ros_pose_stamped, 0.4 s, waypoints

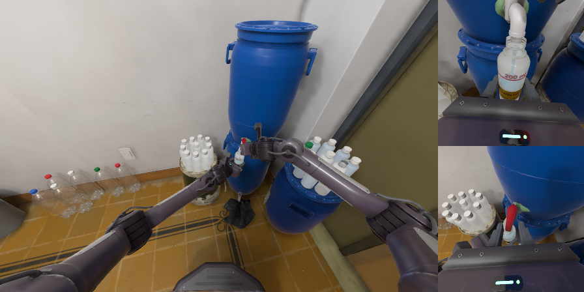R 647 -130 653, 75 17 -64, 22 -98 0, 32. L 666 -109 516, 73 -56 -39, -61 -79 0, 49. Base. Camera 138 -1 1149, 72 0 -70, 0 -100 0
right_pose: {position: {x: 0.6471, y: -0.1297, z: 0.6526}, orientation: {x: -0.900, y: -0.101, z: -0.420, w: 0.048}}
right_gripper: {position: 0.0324}
left_pose: {position: {x: 0.6657, y: -0.1087, z: 0.5157}, orientation: {x: 0.789, y: -0.271, z: 0.522, w: 0.178}}
left_gripper: {position: 0.0494}
base: {forward: 0.0000, left: 0.0000, turn_left: 0.000}

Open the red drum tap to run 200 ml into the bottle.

right_pose: {position: {x: 0.6471, y: -0.1297, z: 0.6527}, orientation: {x: -0.900, y: -0.101, z: -0.420, w: 0.048}}
left_pose: {position: {x: 0.6657, y: -0.1086, z: 0.5161}, orientation: {x: 0.789, y: -0.271, z: 0.522, w: 0.178}}
left_gripper: {position: 0.0476}
base: {forward: 0.0001, left: -0.0001, turn_left: 0.000}
